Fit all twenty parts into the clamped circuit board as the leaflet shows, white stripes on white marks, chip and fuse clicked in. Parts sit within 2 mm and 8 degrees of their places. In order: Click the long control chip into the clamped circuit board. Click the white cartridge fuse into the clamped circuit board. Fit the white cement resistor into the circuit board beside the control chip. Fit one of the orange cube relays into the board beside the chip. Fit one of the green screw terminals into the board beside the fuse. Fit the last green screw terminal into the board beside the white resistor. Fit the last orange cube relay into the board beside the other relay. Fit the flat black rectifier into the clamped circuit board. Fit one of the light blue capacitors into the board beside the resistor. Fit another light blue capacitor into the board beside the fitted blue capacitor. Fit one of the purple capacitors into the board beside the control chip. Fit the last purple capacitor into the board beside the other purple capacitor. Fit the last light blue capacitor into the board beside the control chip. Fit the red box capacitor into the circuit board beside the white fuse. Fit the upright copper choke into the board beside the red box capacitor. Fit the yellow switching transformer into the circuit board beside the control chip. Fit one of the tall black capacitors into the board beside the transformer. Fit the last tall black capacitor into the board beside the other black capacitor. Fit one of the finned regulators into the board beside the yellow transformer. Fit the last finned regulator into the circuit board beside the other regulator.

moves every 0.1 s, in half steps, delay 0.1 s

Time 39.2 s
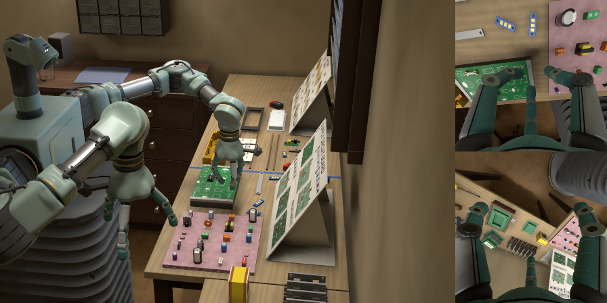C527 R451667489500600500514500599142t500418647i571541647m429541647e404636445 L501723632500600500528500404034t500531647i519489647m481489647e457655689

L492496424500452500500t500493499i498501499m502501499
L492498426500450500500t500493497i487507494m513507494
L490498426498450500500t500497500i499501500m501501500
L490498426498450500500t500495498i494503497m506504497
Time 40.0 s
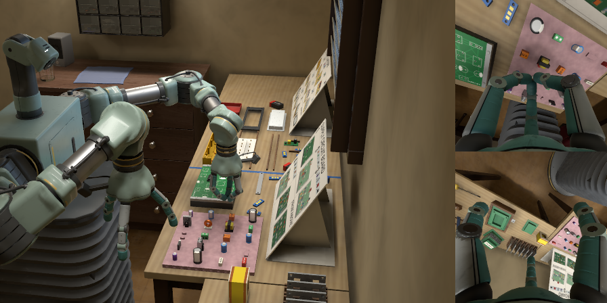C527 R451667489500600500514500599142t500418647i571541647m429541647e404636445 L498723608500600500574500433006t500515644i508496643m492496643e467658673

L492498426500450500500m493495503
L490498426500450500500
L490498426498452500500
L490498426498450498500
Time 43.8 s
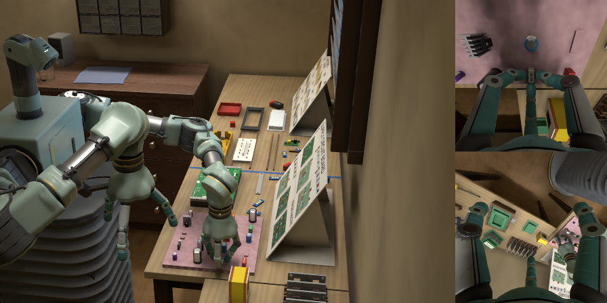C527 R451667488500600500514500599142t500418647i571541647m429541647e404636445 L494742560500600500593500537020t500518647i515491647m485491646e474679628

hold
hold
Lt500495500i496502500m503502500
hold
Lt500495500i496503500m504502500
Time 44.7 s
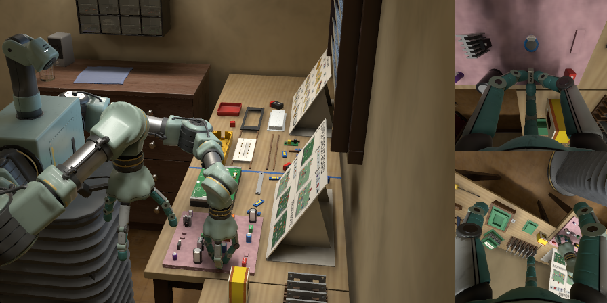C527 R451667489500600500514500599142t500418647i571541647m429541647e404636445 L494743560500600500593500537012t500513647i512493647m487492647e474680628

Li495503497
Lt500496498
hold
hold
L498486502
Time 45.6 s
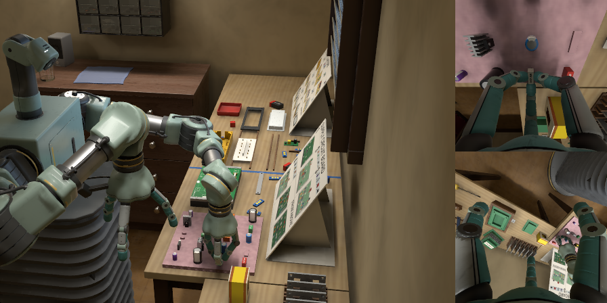C527 R451667488500600500514500599142t500418647i571541647m429541647e404636445 L494740560500600500593500537010t500512646i511493646m488493646e475678629

L483452637e495474626
L479474663502500502500e480492653
L478488675
L476496680i496504498
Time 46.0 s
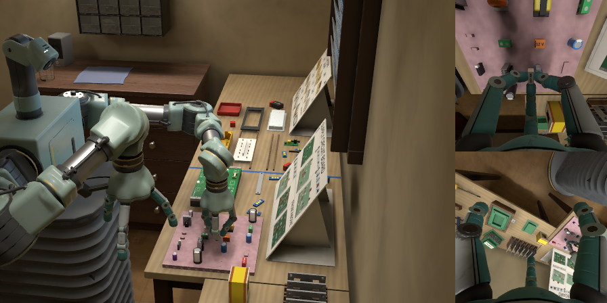C527 R451667489500600500514500599142t500418647i571541647m429541647e404636445 L492731583501600501593499538010t500512646i511493646m488493646e473672654

L476498680502500500500
L476496678504500500500
L474498680
L476498680
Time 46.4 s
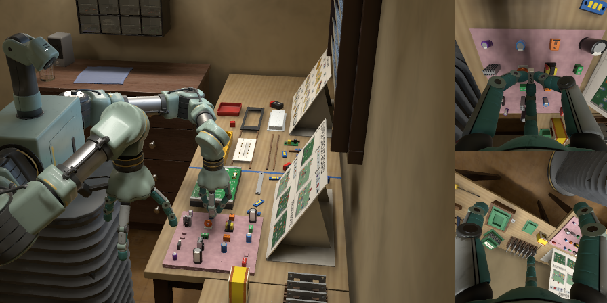C527 R451667489500600500514500599142t500418647i571541647m429541647e404636445 L488731612501600502593499537010t500512646i511493646m488493646e463671680

L476498680
L478498675502502500500
L477502669504502500500
L480512641
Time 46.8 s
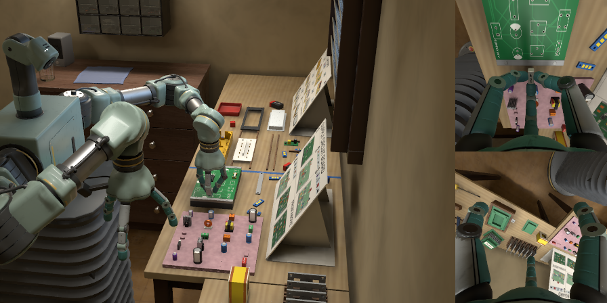C527 R451667489500600500514500599142t500418647i571541647m429541647e404636445 L485731637501600502593499537010t500512646i511493646m488493646e450669697

L484524609
L490528567
L494524534
hold
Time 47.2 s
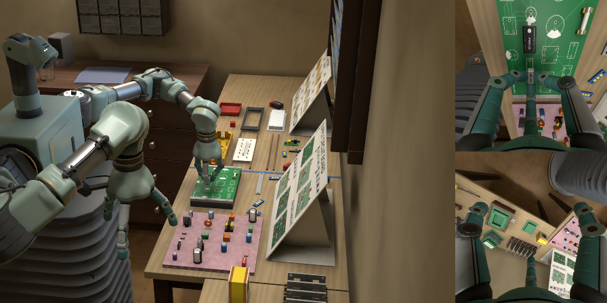C527 R451667489500600500514500599142t500418647i571541647m429541647e404636445 L483735658501600503593498537010t500512646i511493646m488493646e436669709

hold
hold
hold
hold
hold
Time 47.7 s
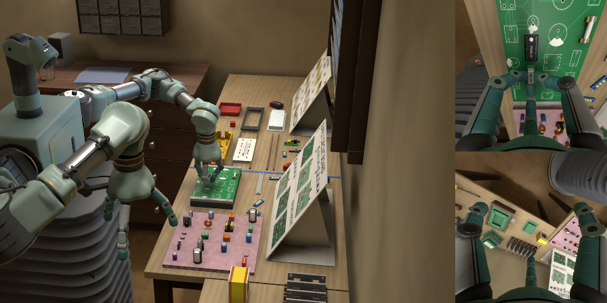C527 R451667489500600500514500599142t500418647i571541647m429541647e404636445 L483736659501600504593498537010t500512646i511493646m488493646e436669709

L498498496
hold
hold
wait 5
L500498500
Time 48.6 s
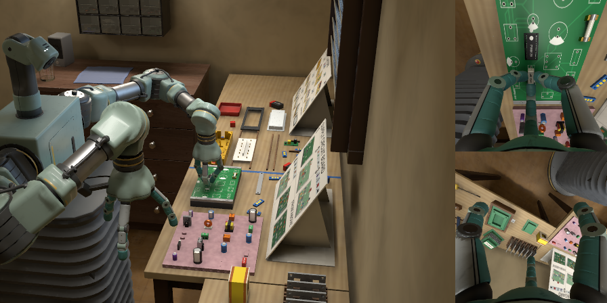C527 R451667489500600500514500599142t500418647i571541647m429541647e404636445 L483736658501600504593498537010t500512646i511493646m488493646e436669709

hold
L500500498
hold
L498504498502500498500
L498504500
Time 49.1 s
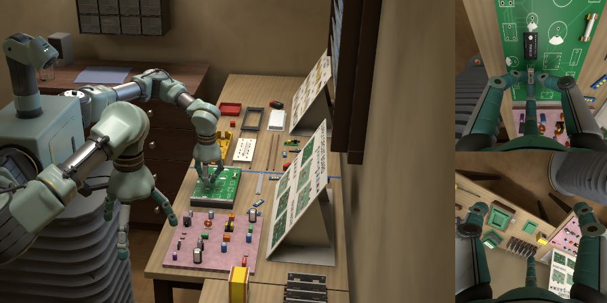C527 R451667489500600500514500599142t500418647i571541647m429541647e404636445 L483737658501600504593498537010t500512646i511493646m488493646e437669709

L498506500
L498506500500500500500
hold
hold
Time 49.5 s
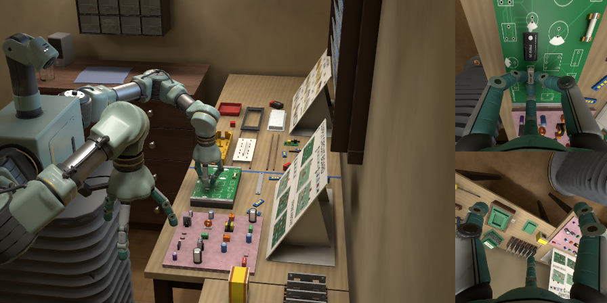C527 R451667489500600500514500599142t500418647i571541647m429541647e404636445 L483738658501600504593497537010t500512646i511493646m488493646e437670708

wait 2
L498500500
L498502500t500497499i497503498m503503498
Lt500499500i499501500m501501500
Lt500501500i501500500m499499500
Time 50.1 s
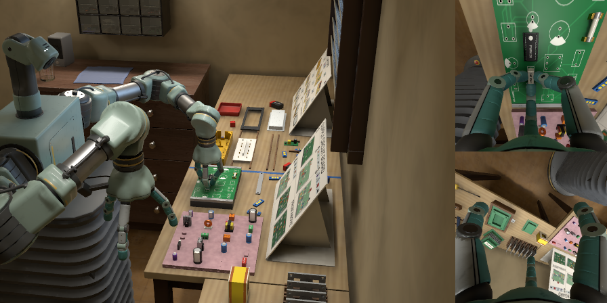C527 R451667489500600500514500599142t500418647i571541647m429541647e404636445 L483739658501600504593497537011t500513647i512493646m488493646e437670708

Lt500502500i502499500m498498500
Lt500502500i502499500m498498500
hold
Li501499500m499500500
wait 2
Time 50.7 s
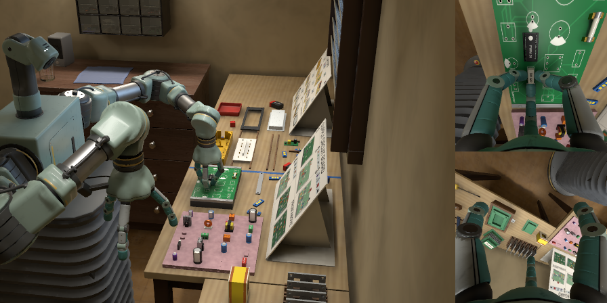C527 R451667489500600500514500599142t500418647i571541647m429541647e404636445 L483739658501600504593497537015t500515647i514492646m486492646e437670708

hold
L498490500
L498480500
L500466498500498500500t500501500
L501460490500494500500t500505500i503498500m497498501
L506466464500476500500t500506500i504498500m496497501
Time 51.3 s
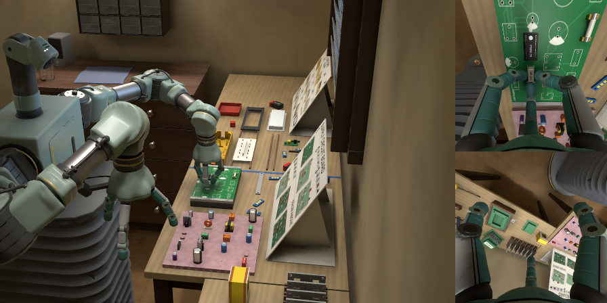C527 R451667489500600500514500599142t500418647i571541647m429541647e404636445 L483736658501600504593497537016t500515647i514492646m486492646e437669709

L512478431498456500500i504498500
L522488393498432500500
L531494364496412500500
L534496346496400500500m499500500
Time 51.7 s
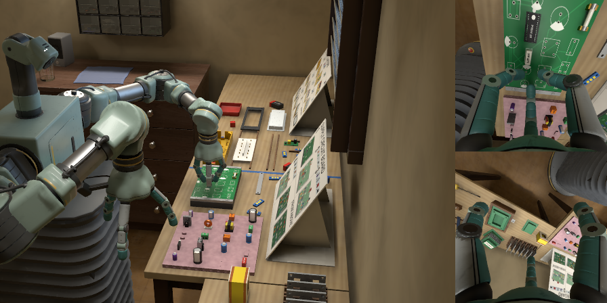C527 R451667489500600500514500599142t500418647i571541647m429541647e404636445 L485732646500600504580498559026t500521647i518490646m482489647e447671700

L533498338496394498500
L533498338498394498500
L533498336498394498500
L533500338496394498500
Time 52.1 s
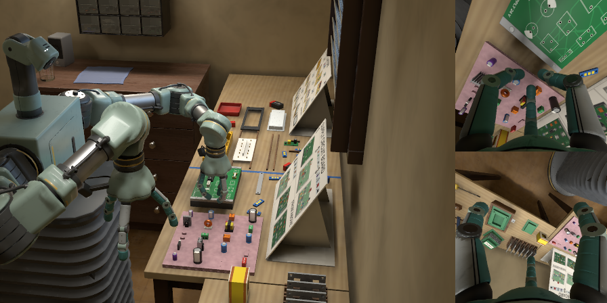C527 R452667489500600500514500599142t500418647i571541647m429541647e404636445 L491732624499600502541498591027t500521647i518489646m481489647e459676685

L533504342496396496500
L528514360498406496500
L524522387498424498500
L514526425498448498500
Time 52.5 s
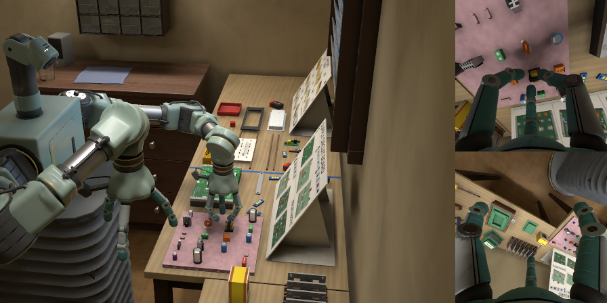C527 R451667489500600500514500599142t500418647i571541647m429541647e404636445 L497734595500600501479499598027t500521647i518489646m481489647e470684658

L508520460498472498500
L501512486
L500504498500496498500
hold
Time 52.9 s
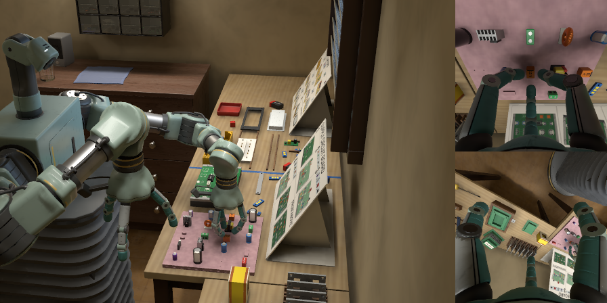C527 R451667489500600500514500599142t500418647i571541647m429541647e404636445 L498737588500600500463500593027t500521647i518489646m481489647e471687652

hold
hold
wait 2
L498498504
hold
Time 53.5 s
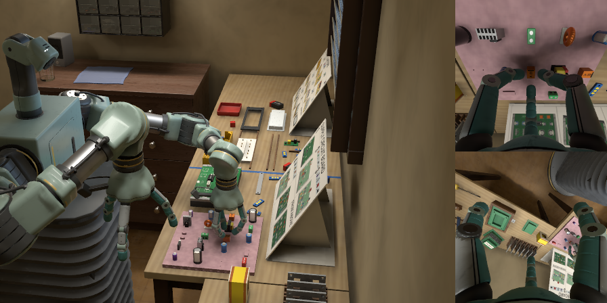C527 R451667488500600500514500599142t500418647i571541647m429541647e404636445 L498737588500600500462500593027t500521647i518489646m481489647e471687652

hold
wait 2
L498502502
L498508502
L498516502
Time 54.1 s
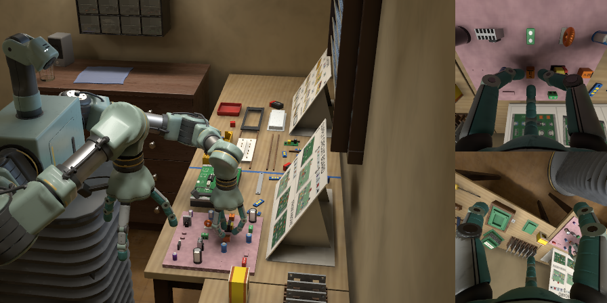C527 R451667488500600500514500599142t500418647i571541647m429541647e404636445 L498738588500600500462500593027t500521647i518489646m481489647e471687652

L498520502
L498522502
L498516502
L498510502
